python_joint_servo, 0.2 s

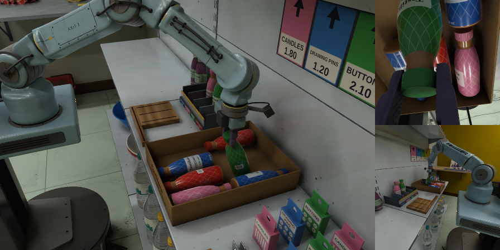R joints 27 59 -23 65 2 70 110, 574 -405 162, 0 -1 -100, -1 -100 1, 32. Torso joints 434. Camera 233 -979 641, 29 79 -54, 94 -35 -1
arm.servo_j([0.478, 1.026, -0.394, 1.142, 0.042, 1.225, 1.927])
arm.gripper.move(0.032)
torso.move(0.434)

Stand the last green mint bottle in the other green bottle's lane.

arm.servo_j([0.473, 1.127, -0.405, 0.908, -0.003, 1.379, 1.948])
arm.gripper.move(0.030)
